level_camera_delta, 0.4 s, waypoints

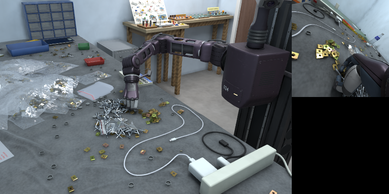R -41 513 885, 4 100 0, 0 0 -100, 5, tips 14 26 91, 15 52 92, 6 37 62, -8 34 55, -18 33 50. Base. Camera 512, 0 45 89, 100 -1 0

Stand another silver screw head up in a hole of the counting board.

R500500500500500500495t500506500i500495500m500500500r500500499l500500500 B500500500
